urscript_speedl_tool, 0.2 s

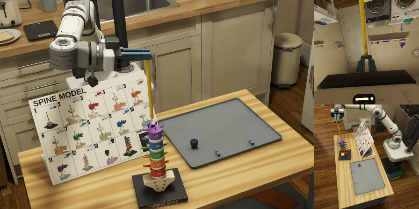R -64 560 1124, 97 15 19, -20 0 98, 10. Base. Camera 1893, -3 54 84, 100 6 0

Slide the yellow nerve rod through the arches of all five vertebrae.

speedl(in_tool([0.070, -0.003, 0.009, 0.00, 0.00, 0.00]), a=5)
rq_move(255)
set_base([0.000, 0.000, 0.00])
